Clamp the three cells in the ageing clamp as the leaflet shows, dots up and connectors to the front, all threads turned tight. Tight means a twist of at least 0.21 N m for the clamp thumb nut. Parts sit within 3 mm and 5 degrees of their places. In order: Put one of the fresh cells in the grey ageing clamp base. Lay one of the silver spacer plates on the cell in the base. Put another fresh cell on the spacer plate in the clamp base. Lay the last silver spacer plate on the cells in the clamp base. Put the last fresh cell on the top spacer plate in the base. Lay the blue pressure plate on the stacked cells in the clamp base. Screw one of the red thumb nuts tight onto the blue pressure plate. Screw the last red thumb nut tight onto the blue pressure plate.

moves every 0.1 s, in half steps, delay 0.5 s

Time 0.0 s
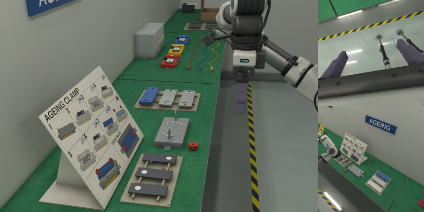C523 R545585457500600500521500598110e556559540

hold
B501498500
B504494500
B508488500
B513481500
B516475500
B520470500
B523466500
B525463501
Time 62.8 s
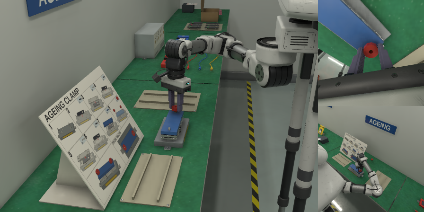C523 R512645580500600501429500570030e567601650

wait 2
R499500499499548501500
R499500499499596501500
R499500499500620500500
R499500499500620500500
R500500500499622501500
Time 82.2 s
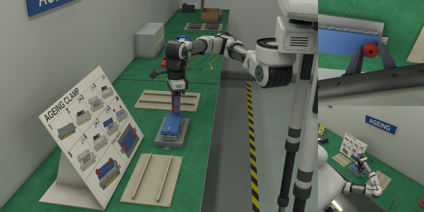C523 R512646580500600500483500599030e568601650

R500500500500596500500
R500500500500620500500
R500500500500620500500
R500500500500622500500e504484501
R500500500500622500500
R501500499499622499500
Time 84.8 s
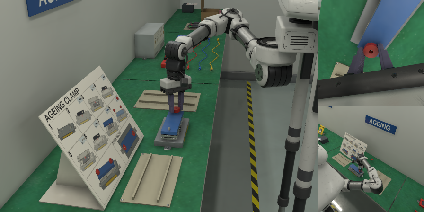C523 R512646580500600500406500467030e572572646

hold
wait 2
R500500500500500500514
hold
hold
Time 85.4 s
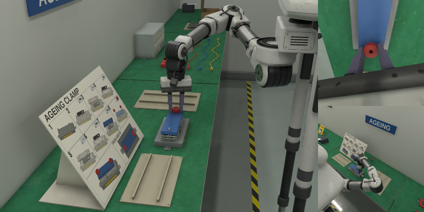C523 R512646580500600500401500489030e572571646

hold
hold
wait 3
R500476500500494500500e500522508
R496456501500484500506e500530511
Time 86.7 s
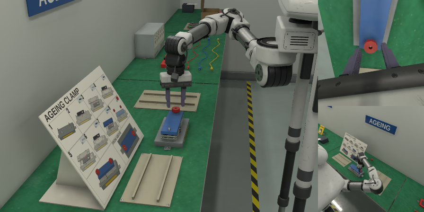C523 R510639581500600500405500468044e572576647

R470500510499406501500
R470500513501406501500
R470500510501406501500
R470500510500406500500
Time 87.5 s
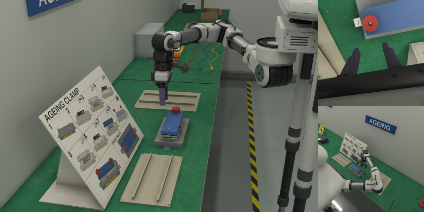C523 R498639585500600500509500400050e564587647

R470500510501406501500
R469500509500406500500
R463500509500406500500
R452500506500406500500
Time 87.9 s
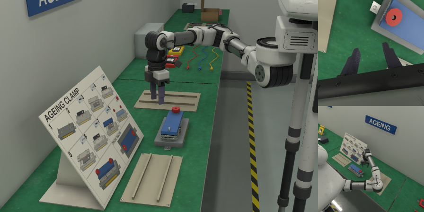C523 R492639588500600500569500427050e561592647

R436500502501406501500
R422500496500406503500
R404502489499406501500
R388502485501406501500
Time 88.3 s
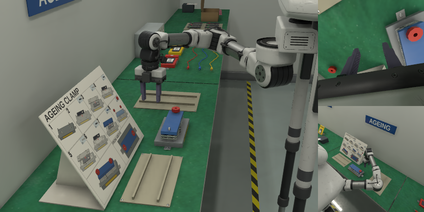C523 R485639590500600500599500486050e557594645

R374502480501408501500
R367504478500410503500
R370518478500416503500
R385534480501426504500
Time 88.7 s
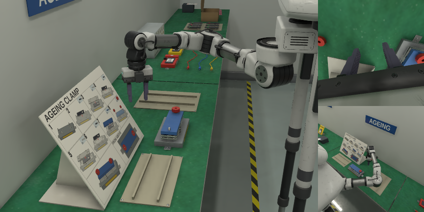C523 R468639589501600499586500551050e545596638

R425546488501452504500
R466550495500480503500
R490536501
R497518500501498501500
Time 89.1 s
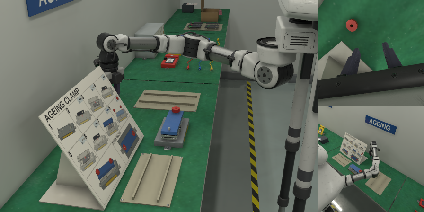C523 R445641585501600499546500589050e527595621

hold
R501502499500500500500
hold
hold
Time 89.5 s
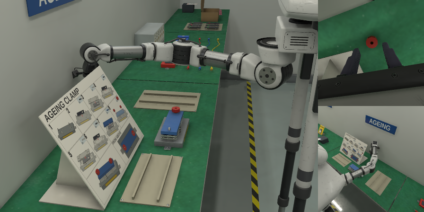C523 R435650584500600500526500596050e520599612

R501508501500490500500
R504518501500480500500
R507530501500476500500
R506534503500478500500
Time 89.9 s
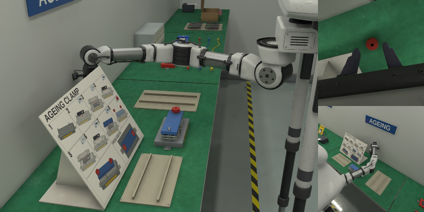C523 R435651584500600500526500597050e520599613

R504534501500486500500
R500530500
R500520500
hold
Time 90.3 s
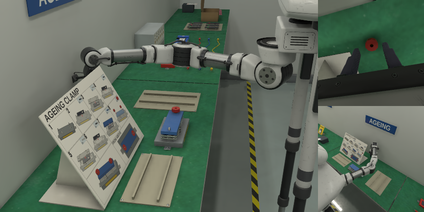C523 R436654584500600500515500599050e521601614

hold
R500498500500500500469
hold
hold
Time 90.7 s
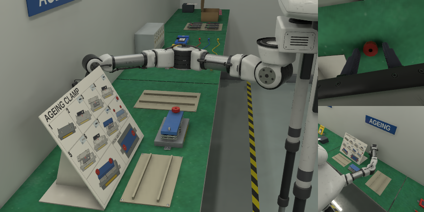C523 R436660584500600500509500600050e521604614

hold
hold
hold
hold
hold
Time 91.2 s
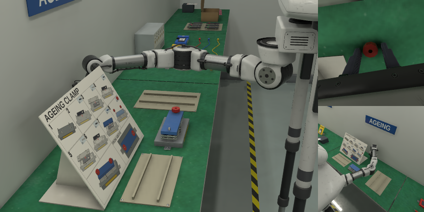C523 R436660584500600500509500600030e522604614

R500474500
R503446500
R514414508501496501500
R533404521500492500500
R567424541500482500500
R598460549500474500500
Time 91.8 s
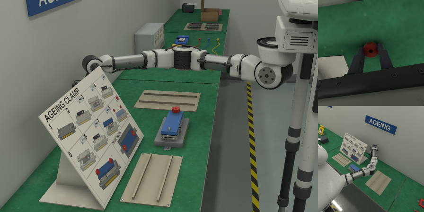C523 R436659584501600500509500600030e522603614

R619488525501460499500
R624498482500448497500
R617504441500442497500
R607504417500442497500
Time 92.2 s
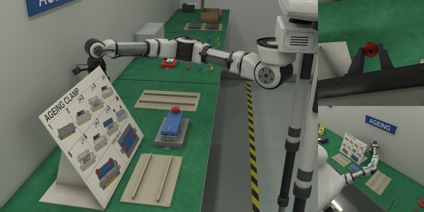C523 R443641588499600500502500600030e527595621

R598504403500442497500e504512504
R594504396499442499500
R591504396499442499500
R590504395499442499500
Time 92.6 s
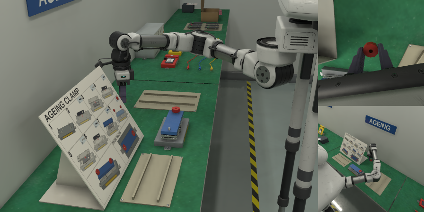C523 R467639587499600501470499595030e542595636

R588504399500444497500
R581504406499448499500
R562508429499460499500
R542512452499472499500
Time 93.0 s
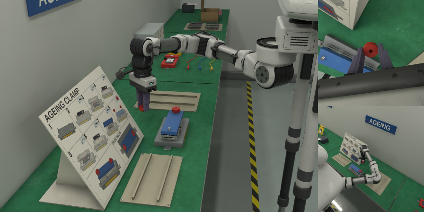C523 R488640564499600500430499572030e542597636

R521512476
R507510490500496500500
hold
hold
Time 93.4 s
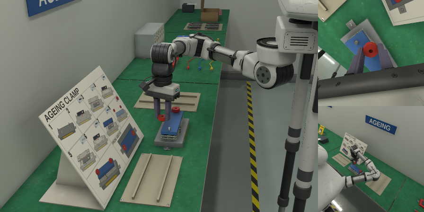C523 R503641546500600500411500545030e535597630

hold
R500502500
R500502497
R500504497
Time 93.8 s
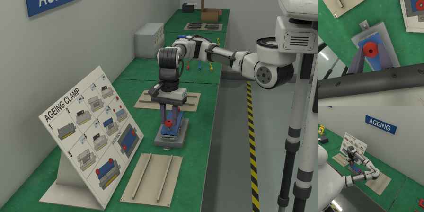C523 R505643544500600500409500542030e534598629

R501506499
R500508500
R500508500
R500508500
R500508500
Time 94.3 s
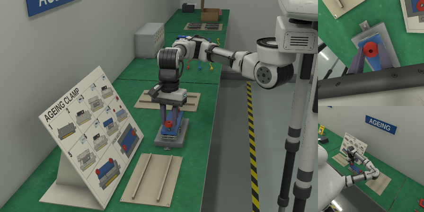C523 R505643544500600500409500542030e533598629

R500500500
hold
hold
hold
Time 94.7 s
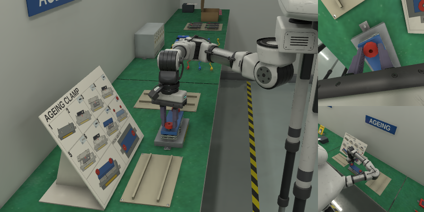C523 R505645544500600500409500542030e534599629

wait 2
R499500499500508500500
R499500499500548500500
R499500499500592500500
R499500499500616500500
R499500499499622499500
R499500499499622499500
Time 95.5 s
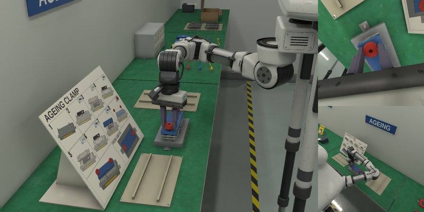C523 R505645544500600500409500542030e534599629

R499500499500624500500
R497500500500624500500e503482500
R497500500499624499500
R497500500500622500500
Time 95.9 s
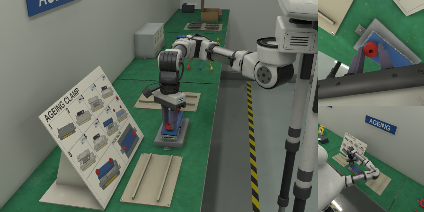C523 R505645544500600500452500588030e534595629

R499500501500622500500
R499500501500622500500
R499502501501622499500
R499502501501622499500
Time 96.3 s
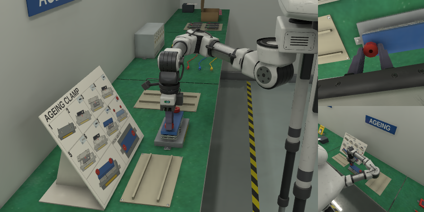C523 R505645543500600500537500593030e535590629

R500502503501622499500
R500502503501624499500e507474499
R500502503500624497500
R500502503500622497500
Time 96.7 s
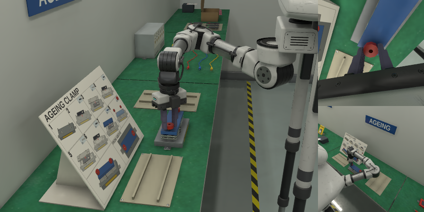C523 R505645543500600500598500522030e536584628

R503502503500622497500
R503502503500622497500e503490497
R503502503500622497500e499504499
R503502503500622497500e500498497
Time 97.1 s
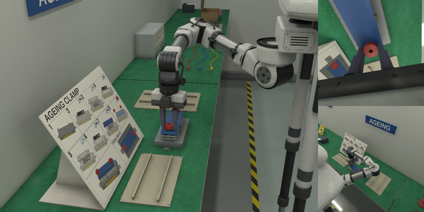C523 R504645543499600500579500439030e537578628

R503502503500622497500e499508501
R503502500500622497500e500504503
R503502500500622497500e500496497
R503502500500622497500e499504501
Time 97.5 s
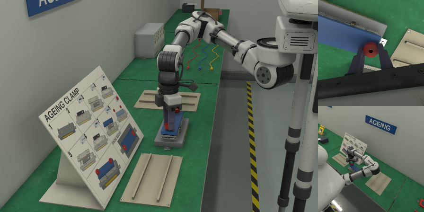C523 R504645544499600500505500400030e538575627

R503502500501614499510e499502501
R503502500499574499508
R501502499499530499500
hold
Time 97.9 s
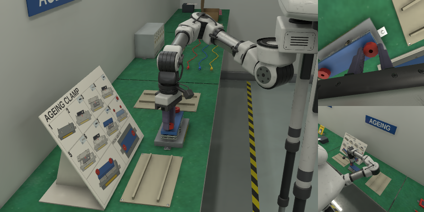C523 R504645544500600500434500425030e538574627

hold
hold
R500498500500490500500
R500498500500450500500
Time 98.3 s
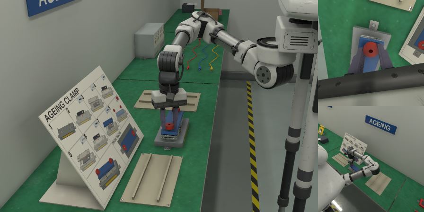C523 R504645544499600500402499480030e539574627

R500500500500408500500
R500500500500384500500
R500500500500380500500
R500500500499378501500
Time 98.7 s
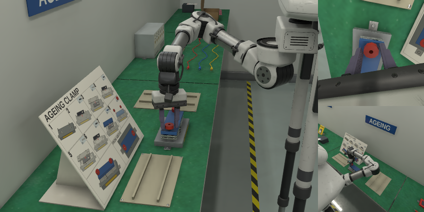C523 R505645544500600500402500480038e538574627

R500500500499378501500
R500500500499378501500
R500500500501378501500e490534499
R499500499501378501500
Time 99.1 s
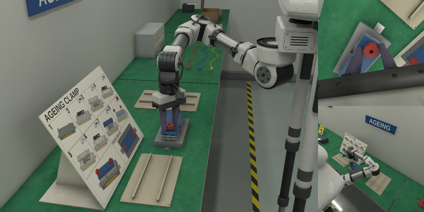C523 R505645544500600500434500425038e537580628

R500500500500378500500
R499500501500378500500
R500500500500378500500
R500500500500380500500
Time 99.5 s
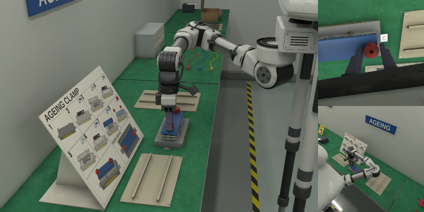C523 R505645544500600500515500401038e536586629

R500500500500380500500
R500500500500378500500
R500500500499378501500
R500500500500378500500
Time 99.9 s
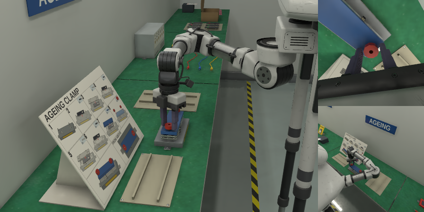C523 R504645544500600500585500448038e535592629

R500500500500378500500
R499500499500378500500
R499500501500380500500e500502500
R500502500500380500500e503486503
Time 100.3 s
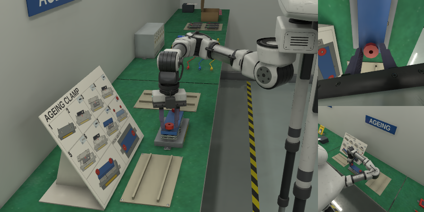C523 R505645544500600500595500532038e534596629

R500500500500378500500
R500500500500378500500
R500500500500378500500
R500500500500378500500
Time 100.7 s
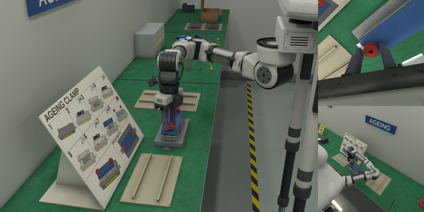C523 R504645544500600500537500593038e533599629

R500500500499386501481
R500500500499426501500
hold
hold
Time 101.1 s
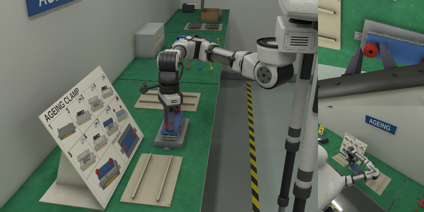C523 R504645544500600500444500583038e533599629

hold
hold
R499500501503548500500
R499500501501596499500
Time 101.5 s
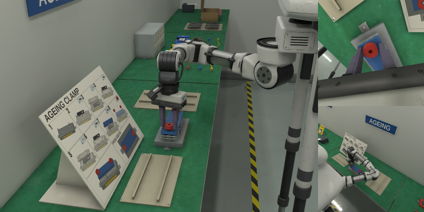C523 R505645544500600499409500542030e533602629

R499500501500620500500
R499500501500622500500
R499500501501624499500e501486501
R500500500501624499500
R500500500501624499500
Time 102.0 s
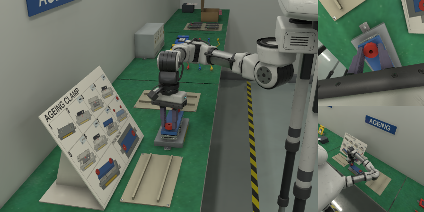C523 R505645544500600500420500560030e533600629

R500500500500622500500
R499500501500622500500
R499500501501622499500
R500500500501622499500
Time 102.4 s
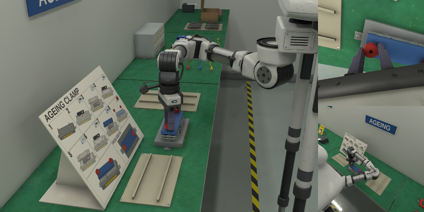C523 R505645544500600500494500600030e534597629

R500500500500622497500
R500500500499622499500e506480500
R500500500500622497500
R500500500501622499500
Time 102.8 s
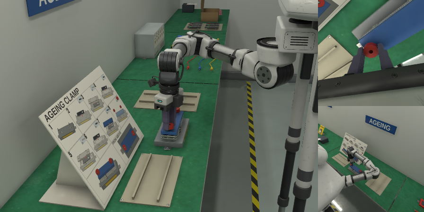C523 R505645544500600500573500569030e535591629

R500502500501622499500
R501502501500622500500e506474497
R501502501499622499500
R501502501500622497500
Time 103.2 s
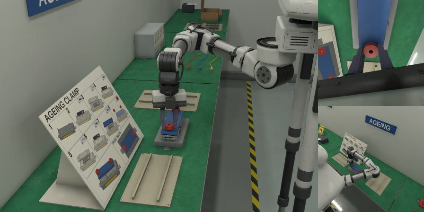C523 R504645544500600500598500478030e536586629

R500502500500622497500
R500502500501622499500
R501502501500620500500e504490499
R501502501500620500500e500508503
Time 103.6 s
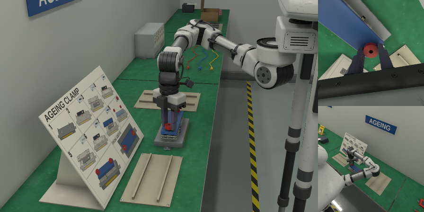C523 R504645544499600500555500417030e537580628

R501502501501622499500
R500502500501622499500e499502501
R500502500501614499510e497510503
R501502501501574499508
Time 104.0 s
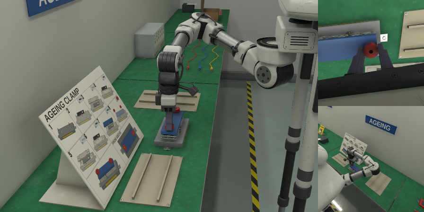C523 R504645544500600500472500404030e538574627

hold
hold
R500500500500500500500
hold
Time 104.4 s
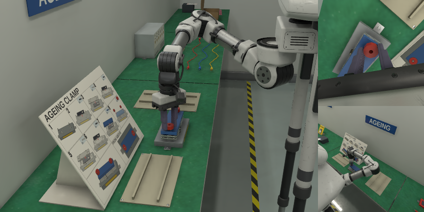C523 R504645544499600500405499468030e538575627

R500500500500492500500
R500500500500450500500
R500500500500406500500
R500500500500384500500
